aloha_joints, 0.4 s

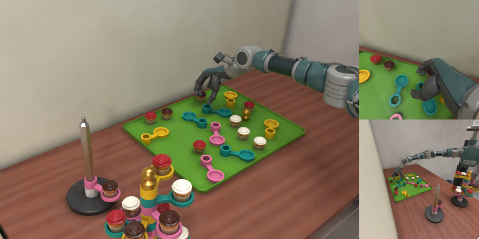R joints 67 78 -72 43 101 -42 16, 530 -722 78, 27 23 -93, 65 -76 0, 51, tips 15 14 124, 24 80 125, 6 80 125, -10 40 66, -21 39 60. Torso joints 624. Base. Camera 430 473 778, 13 -82 -56, -98 -18 4
[1.175, 1.353, -1.259, 0.753, 1.762, -0.739, 0.272, 0.53, 0.015, 0.014, 0.124, 0.024, 0.080, 0.125, 0.006, 0.080, 0.125, -0.010, 0.040, 0.066, -0.021, 0.039, 0.060, 0.624, 0.000, 0.000, 0.000]

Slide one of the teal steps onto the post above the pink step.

[1.106, 1.375, -1.301, 0.777, 1.701, -0.623, 0.540, 0.53, 0.015, 0.014, 0.124, 0.024, 0.080, 0.125, 0.006, 0.079, 0.125, -0.010, 0.040, 0.067, -0.021, 0.039, 0.060, 0.624, 0.000, 0.000, 0.000]
